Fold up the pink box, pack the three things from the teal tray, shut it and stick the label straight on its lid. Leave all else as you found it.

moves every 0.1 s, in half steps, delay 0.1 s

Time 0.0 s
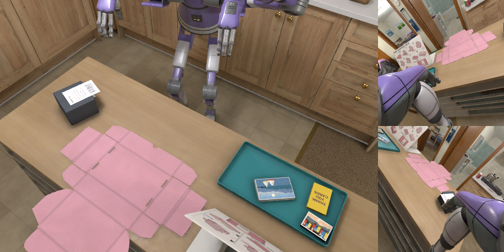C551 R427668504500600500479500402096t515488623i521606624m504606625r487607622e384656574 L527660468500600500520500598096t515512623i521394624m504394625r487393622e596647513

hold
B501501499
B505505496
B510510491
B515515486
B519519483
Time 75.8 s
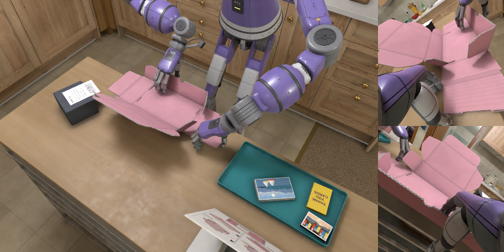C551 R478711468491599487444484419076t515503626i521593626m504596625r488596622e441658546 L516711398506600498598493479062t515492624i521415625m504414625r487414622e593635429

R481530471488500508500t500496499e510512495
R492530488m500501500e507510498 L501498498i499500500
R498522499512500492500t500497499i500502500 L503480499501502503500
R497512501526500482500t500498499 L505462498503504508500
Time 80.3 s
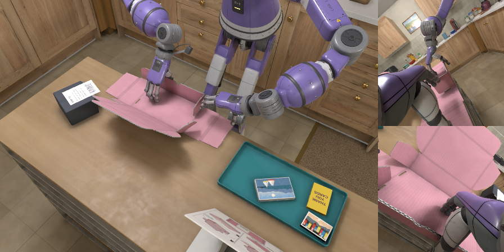C551 R473709459508599513444515419083t515497624i521596625m504595625r488596622e439650535 L527701422473595517580531449096t515512623i521392623m504394625r487393622e615639435

L594520472505500504500
Rm500508502 L589528475506500507500e530498518
Rm500509502 L570528480504500506500
L546520486502500505500
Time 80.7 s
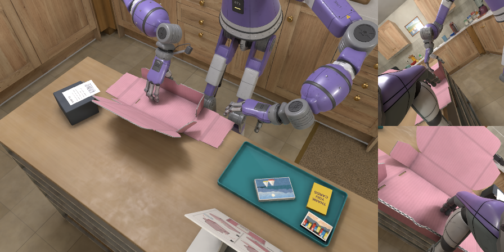C551 R473709459508599513444515419083t515498624i521596625m504595625r488596622e439650535 L547704417471594519579535450096t515513623i521394624m504394625r487393622e625638440

L522514493
hold
hold
hold
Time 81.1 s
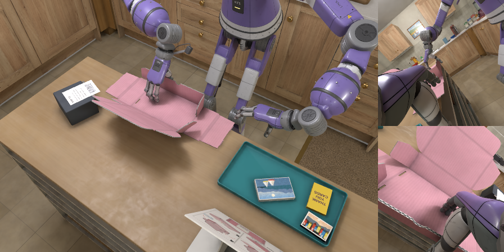C551 R473709459508599513444515419083t515498624i521596625m504595625r488596622e439650535 L554707415468593520578537450096t515513623i521394624m504394625r487393622e626639441

Rm500510501
Rt500501500
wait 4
Rm500510501
hold
hold
Rm500511501
hold
Rt500499500
hold
hold
hold
Ri501500500
hold
hold
Rt500501500
Rm499511502
hold
Ri499500500
Ri499500500
Rm500512501
Rt500500501
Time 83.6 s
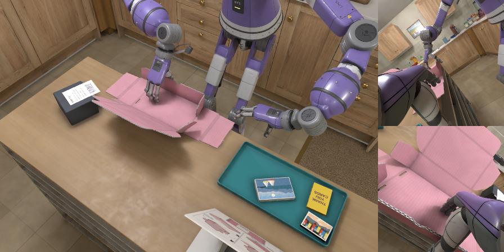C551 R473709459508599513444515419083t515498624i521596625m504596625r488596622e439650535 L554707415468593520578537450096t515513623i521394624m504394625r487393622e626638441

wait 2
Rt501499500m500509501
Rt500504501i500497501m500501501r500494500
Rt500510501i500493501m500497500
Rt500516501i500491501m500496500
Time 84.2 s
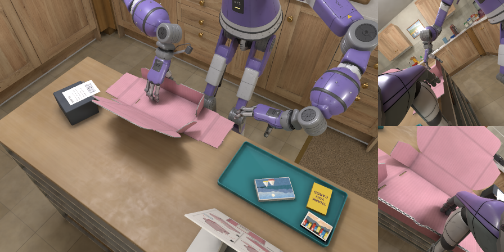C551 R473709459508599513444515419084t515496625i521595626m504596625r488595622e439650535 L554707415468593520578537450096t515513623i521394624m504394625r487393622e626638441

hold
Rt500505500m500497500r500498500
R505522510517500489500t500499499i500494500m500497500r500496500 L507522498502500501500
R503520510523500485500t500496499i500495500 L514550497505500504500
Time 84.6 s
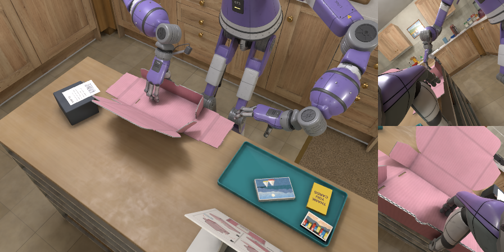C551 R473709459509599512444515419067t515510626i521593626m504592625r488590622e439650535 L554707415468593520578537450096t515513623i521394624m504394625r487393622e626638441

R503520508522498487500t500496499r500497500 L512566496504500506500
Ri500493501m500498501r500496500 L504564500e478550507
R504522512 L493550506e484544509
Rm500498500 L482532512
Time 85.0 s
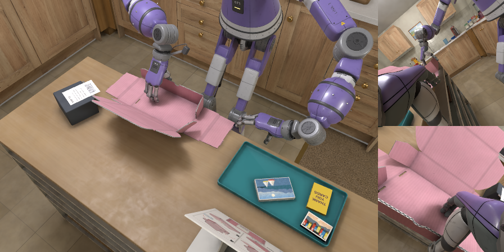C551 R472708458513597518445522420071t515505625i520593625m504590625r488585622e439649534 L556718415466591522577541451096t515513623i521394624m504394625r487393621e622646441

Rt500499500 L475512514
L475498516
L477480515
L479460509t500497501i500503501m499497499r500497499
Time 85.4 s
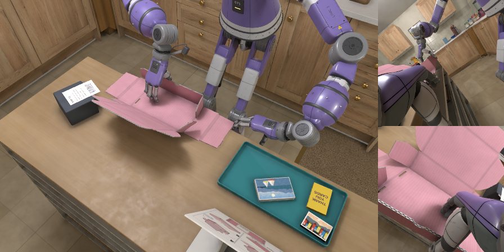C551 R472708459513597519445523420071t515504625i519593625m504588625r488584622e439649534 L553722418465591521577541451096t515513623i521394624m505398626r488398623e621649442

L476440506499508497500r499495498
Ri503495501 L470430506499516497500t500495502i500501501m499497499r499495498
L463428507498524495500i500503500m499498499r499498498
L456426509496530494500t500496501m499501500e468474471
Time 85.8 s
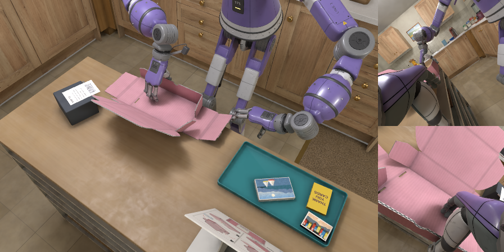C551 R472708459513597519444523420072t515504625i518593625m504588625r488583622e439649534 L550711419467592523575540448096t515510624i521396625m505400626r488399622e623645442

L445428509496530494500t500496500i500503500m499503500r500502500
L436432510495524492500t500496500i500499499m500504500r500503500
Rt500501500 L424440507495514492500t500496500m500505500r499504500
L413450503494506493500t500496500i500498498m500505500r499503500
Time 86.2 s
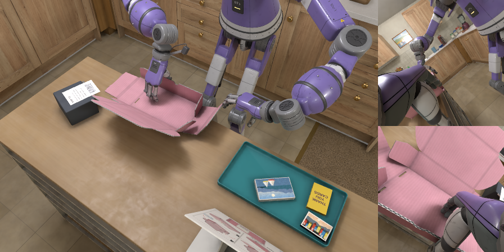C551 R472708459513597518444522420074t515502624i519593625m504588625r488583622e439649534 L540696421475593525565536433086t515504625i521404627m504402625r488403622e616640436

L412466496494498493500t500496500i500503498m500504500r499503500
L411476491496492494500t500496500i500501499m500504500r500504500
L424488490497484497500t500496500i501491498e456494487
L435492492498476499500t500494500i500496500m500502500e475494492
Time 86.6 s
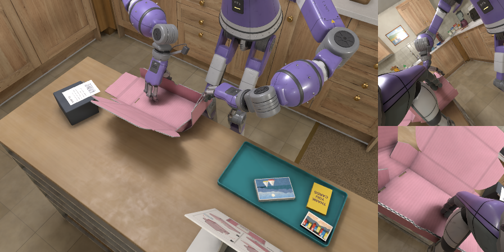C551 R472708459513597518444523420073t515502624i519593625m504588625r488583622e439649534 L522688420480595522566530431076t515499625i520408627m504409625r487408622e604639432

L441498503500470500500t500483500i500507501m499505500r500501500e494498498
L443504519500468500500t501476498i499515501m500508499e504502501
L448508525499478502500t501473496i500513499m500510499r500502500e497506501
R509524510511498494500 L456514524500490504500t502473492i500516496m500513498r500507500e487512501
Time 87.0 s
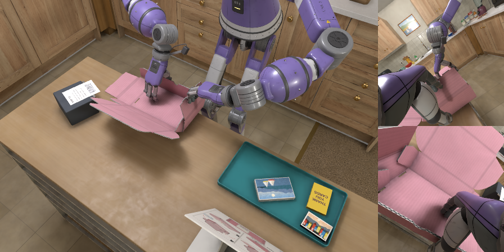C551 R472708459513597519444523420073t515502624i519593625m504588625r488583622e439649534 L509687421477596517579529446054t515482625i521413629m504414625r488410622e601639431

L466524521504498506500t501487497i500510497m500508500r500507500e482520502
L474530518506500507500t499517503i500502498m500503501r500510500
L480532512504500506500t498528505i500492500m500493501r500503500
L486530508i500491501m500493501
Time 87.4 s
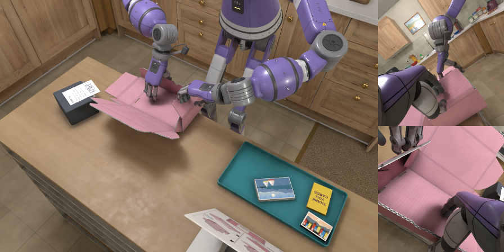C551 R472708459513597518444523420073t515502624i519593625m504588625r488583622e439649534 L501691426472594518580533450023t517465621i521428625m504425624r488420621e598642431

L493526502501502503500i501490501m500493501r500497500
L501522498i501490501m500495501
L503518497
Li500494500
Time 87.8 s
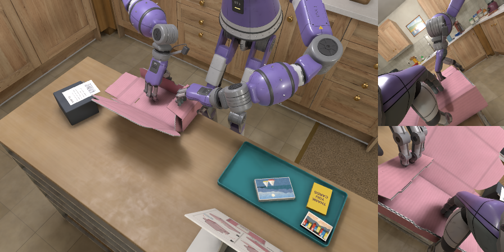C551 R472708459513597518444523420073t515502624i519593625m504588625r488583622e439649534 L500695427470593519579536450053t515487624i521419625m504418625r488419621e597645432

Li500497500
Li500501500m500500501
Li500504500
R508526512505498498500 L503508497i500504500m500501501
R509528514499498502500 L506508496i500503500
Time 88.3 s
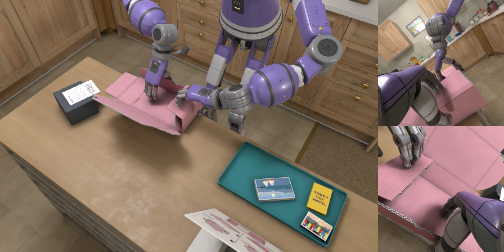C551 R472708459513597518444523420073t515502624i519593625m504588625r488583622e439649534 L500696427469593519578536450056t515488624i521416626m504417625r488419621e597646432

R509528514500498500500 L506508496
Ri502498501m500503500r500508500 Lm499503500
R509524510t500495500i502503501m500509500r500513500 Lm499504500
R509524510510498495500t500494500i503504501m500511500 Lm500505500
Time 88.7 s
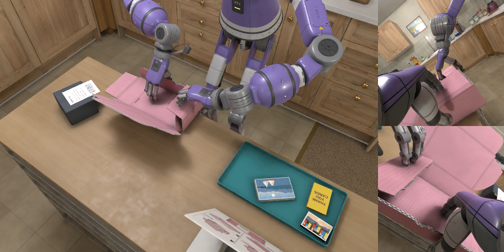C551 R472709459510599512444516419072t515503624i519593625m504588625r488585622e439650536 L501696426469593519578536450056t515488624i521418626m504415626r488419621e597646432

Rt500496500m500511500 Lm500506500
Rm500509500
Ri504502500 Lm501506500
Rm500507501
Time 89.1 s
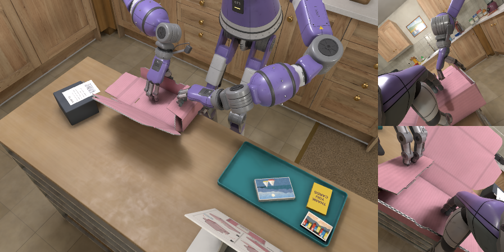C551 R473709460509599512443515419083t515497624i519595626m504595625r488596622e439650536 L501695426469593519578536450055t515488624i521419626m503416626r488419621e597646432

R501522503519498490500i505502500m500507501 L504510495m501506499
R500518500525498484500 L507510494m500506499
R502520501523498485500i505502500m500508501 Lm500506499
Ri506502500 L503508493
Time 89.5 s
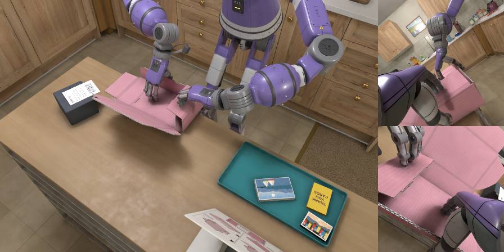C551 R472708460513597518444523420083t515497624i520595626m505595625r488596622e439649535 L501696426469593519579536450054t515488624i521418626m504420625r488419621e598646433

Ri506503500 L502508494m500503500
R505524504t501501500m499509500
R505508504 Li499502499m500501500
R504484506t501499500i503503499m499511500r500502500
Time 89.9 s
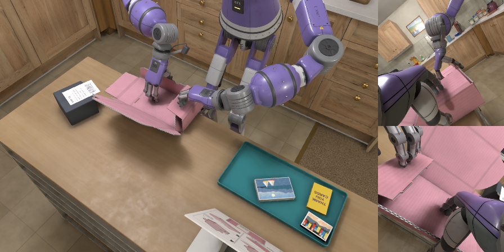C551 R472708459514597519444524420083t515498624i523597626m504595625r488596622e439649534 L502696426469593519579536450053t515488624i521418626m504421625r488419621e598646433

R504450506t500494500i502507499m499515499r500506500 Lm500500501
R503418503i497505500m500506500e487456490 Li500501500
R500406496497494501500i496502500m501498500 Li500500501m500500501
R496412483490486505500m501494501
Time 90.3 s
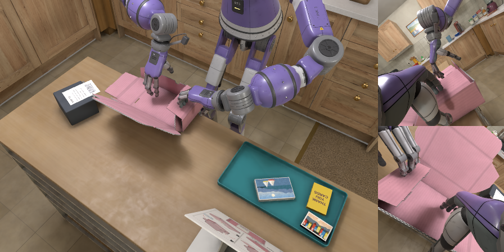C551 R473696460515596523446527421096t515492624i524604625m503608625r488602622e437644533 L502696426469593519578536450053t515488624i521420625m504421625r488419621e598646432

R492426471482480508500i498499500m500495500 Lm500499501
R488440463477476508500 Li501499500
R484446457475474510500
R481450454474476511500 Lm499498501
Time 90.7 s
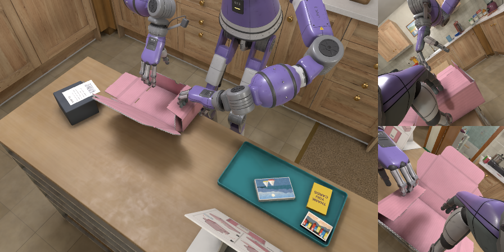C551 R471681454507599511457513411096t515492624i521602625m504602625r488602622e435637533 L502696425469593519579536450053t515488624i521419626m504420625r488419621e598646432

R475446443474476511500
R470448433475476510500e498478493
R465454420480480507500e503478480 Lm499498501
R461460412485486505500e511482466 Lm500497501
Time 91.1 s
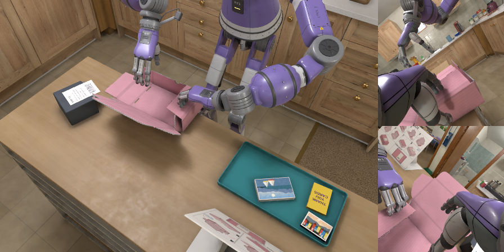C551 R465669440499600493473493404096t515492624i521602625m504602625r488602622e434633533 L502696425469593519579536450054t515488624i521418626m504420625r488419621e598646433

R457466406490490503500e519486452
R455472405493492502500e524486445
R456476404493494502500e530484439
R454478403493494502500
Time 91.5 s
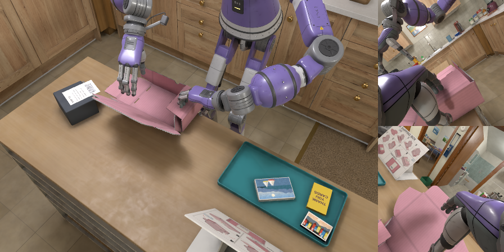C551 R456662421497599487481487403096t515492624i521602625m504602625r488602622e438630523 L502696425469593519579536450054t515488624i521418626m504419625r488419621e598646433

R453490407
R454510414498498499500
R473532449500498500500 Lm499498500
R497550497502496501500
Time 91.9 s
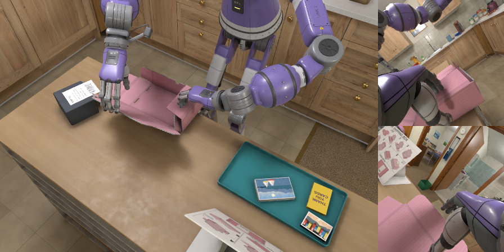C551 R447661402498599485484484403096t515492624i521602625m504602625r488602622e447627509 L502696425469593519579536450054t515488624i521418626m504418625r488419621e598646433

R518530537504494500500
R528488556507492498500
R534464562509488499500e465480540
R538464568511486498500i501495502e468476539 Li499500500m500499501
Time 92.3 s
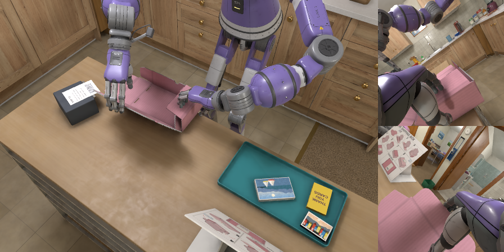C551 R451662409498599487489487401096t515492624i520607624m504602625r488602622e445629512 L502696425470593519579536450055t515488624i521419626m504418625r488419621e598646433

R539470571513486499500i501494502 Lm500500501
R540474573515484499500i501491503
R541484572515486499500i501490503
R540482569511488498500
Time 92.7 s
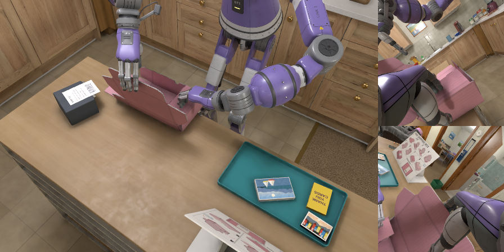C551 R459656424499600494499494400095t515492624i521601625m504602625r488602622e439625520 L502696425470593519579536450055t515488624i521419626m504418625r488419621e598646433

R536486561509490499500
R528490549507494498500 Lm500501500
R515496527i500501500 Lm501501500
R505500510503498499500i500502500
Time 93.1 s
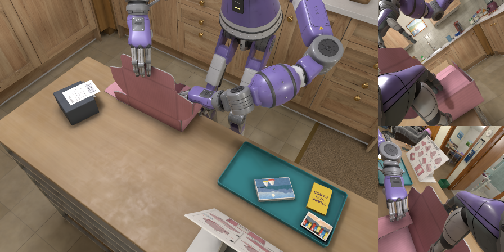C551 R466653436500600499504499400093t515492624i521598626m504602625r488602622e436624527 L502696425470593519579536450055t515488624i521419626m504418625r488419621e598646433

Ri500502500
Ri500501500
hold
Ri500501500
L499506502498500495500t500495501i500504500m500505500r500504500
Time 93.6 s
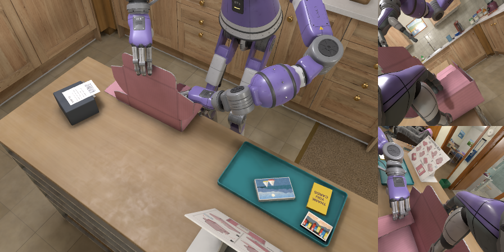C551 R466653437500600500505500400095t515492624i521601626m504602625r488602622e435624527 L501696425470593519579536450055t515488624i521419626m504418625r488419621e598646433

Ri500501500 L493510508492498486500i500505500r500505500
L489516513486498480500t500495500i501505500m500505500r500505500
R500500500 L486518514485500477500t500496500i501505500m500505500r500504500
L487520512488502476500t500496500i500505500m500504501r500505500
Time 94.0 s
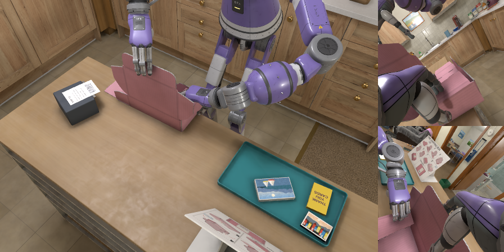C551 R466653437500600500505500400095t515492624i521602625m504602625r488602622e435624527 L500697426476596514582528449045t515483625i521423626m504422625r488423622e596644432

L485518511488502476500t500496500i500505500m500504501
L486518509486500475500t500496499i500503499m500500501r500504500e461474489
L491518507483500472500t500495499i500502500m500500499r500503500e459468489
Re497492501 L494518504482500469500
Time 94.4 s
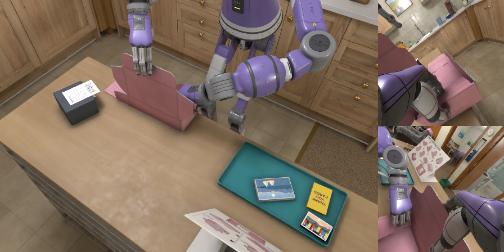C551 R466653437500600500505500400095t515492624i521602625m504602625r488602622e435624527 L497701429492600505585510447036t515478624i521429625m504426625r488428622e589640430

L492518505480500469500t500499500i499500500r500499500
L494516504479500471500t500502501i500499500m500502501r500497500
L495514502482500474500i500498500
L498514499484500475500r500499500
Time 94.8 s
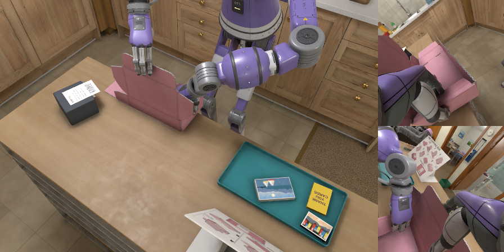C551 R466653437500600500505500400095t515492624i521602625m504602625r488602622e435623527 L496704429513599492584484448036t515478624i521429625m504426625r488429622e579634428

L500516500485500477500t500494499i500502500m500499500r500505500
L500514500485500477500t501491498i500504499m500500499
L500514500487500478500
L500514500487502478500t500491499i500505500m500502500
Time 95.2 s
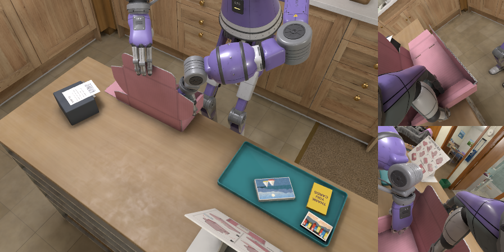C551 R466653437500600500505500400096t515492624i521603625m504602625r488602622e435623527 L497706429530594482580465451034t515477624i521429625m504427625r488431622e571632429

L502510501489502483500t500492499i500504500m500502500r500501500
L503508499492500488500t500491499r500501500
L508508497495500492500t500489498i500504499
Ri500499500 L508508495497500492500t501487497i500505499m500502500r500502500e490492503
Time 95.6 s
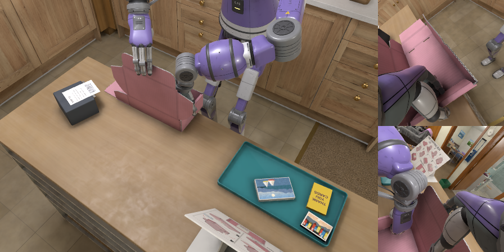C551 R466653437500600500505500400096t515492624i521603625m504602625r488602622e435623527 L497707429540588475575453454032t515476624i521431625m504428625r488432622e564630430

L508508495497500492500t501486497i500506499
L508508497
Li500507498m500503499r500503499
hold
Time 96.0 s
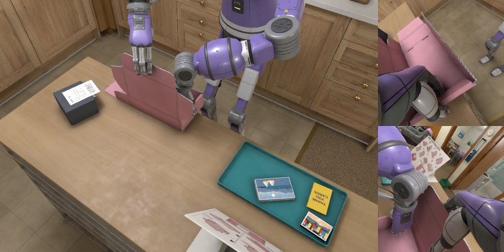C551 R466653437500600500505500400095t515492624i521602625m504602625r488602622e435623528 L498707428541587474574451454028t516473623i521431625m504429625r488433622e564629430

Lt500488497i500508498m500503499r500503499
Lt501487497i500509499m500504499
hold
Lt501486497i499510498m500504499r500503499
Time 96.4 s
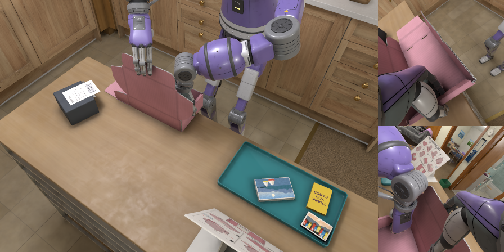C551 R466653437500600500505500400095t515492624i521602625m504602625r488602622e435623527 L498707428542587473574450454023t515470623i521433624m504431624r488434621e563629430

Lt501485496i499511497m500504499
Lt501484496i499511497m500504499r500502500
Lt501484495i500512496m500504499r500502500
Lt501484495i500513496m500504499r500501500
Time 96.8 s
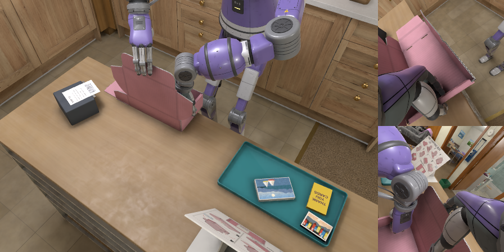C551 R466653437500600500505500400095t515492624i521602625m504602625r488602622e435623527 L499707428543586473573450455016t515466622i521436624m504434623r488436620e564629430

Lt501487496i500513496m500503500r500501500
L500502500502500501500t501486496i499514496m500504500r500502500
L500498500507500509500t502484495i499515495m500504499r500501500
L500496500511500517500t501489497i500510497m500503499
